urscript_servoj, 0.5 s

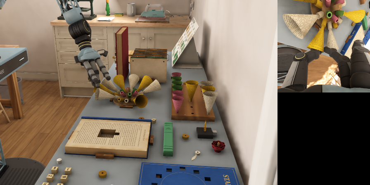R joints -49 31 -35 135 -60 17 139, 577 19 902, 32 -45 -83, 38 -75 55, 0, tips 0 -13 175, 30 102 174, 0 8 178, -30 109 170. Torso joints 488. Base. Camera 831 -1224 1379, -4 92 -38, 100 4 0
servoj([-0.8571, 0.5451, -0.6081, 2.3513, -1.0409, 0.3024, 2.4214])
rq_move(255)
set_thumb([0.000, -0.013, 0.175])
set_index([0.030, 0.102, 0.174])
set_middle([0.000, 0.008, 0.178])
set_ring([-0.030, 0.109, 0.170])
set_torso([0.488])
set_base([0.000, 0.000, 0.0000])

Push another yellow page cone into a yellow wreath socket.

servoj([-0.8397, 0.5600, -0.6009, 2.3325, -1.0326, 0.2975, 2.4083])
set_thumb([0.000, -0.007, 0.173])
set_index([0.030, 0.109, 0.169])
set_middle([0.000, -0.002, 0.173])
set_ring([-0.030, 0.110, 0.169])
set_base([0.000, 0.000, 0.0005])
